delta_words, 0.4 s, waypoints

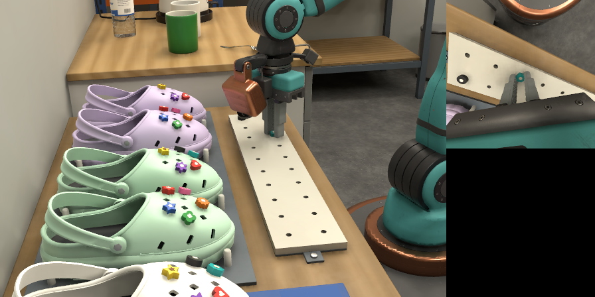R 87 424 1016, 0 100 0, 70 0 -72, 15. Camera 446, -1 41 91, 100 3 0

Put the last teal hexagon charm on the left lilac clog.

R left 10 up 37 away 9 tipnear 2 cw 3 tipleft 2 close 15
